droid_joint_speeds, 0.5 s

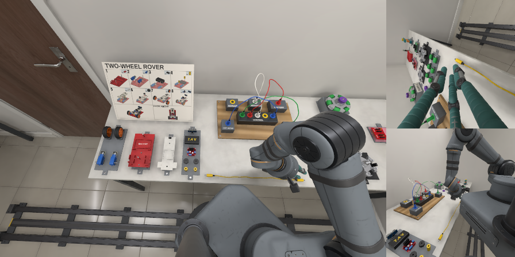R joints 39 -114 51 127 -75 59 11, 418 17 74, 53 -55 -64, -84 -38 -38, 21. Torso joints 767. Base. Camera -17 216 781, 31 34 -89, 74 -68 0

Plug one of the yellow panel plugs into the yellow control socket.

[0.15, -0.09, 0.33, -0.07, -0.25, -0.11, 0.35, 0.84, 0.000, 0.000, 0.000, 0.000]
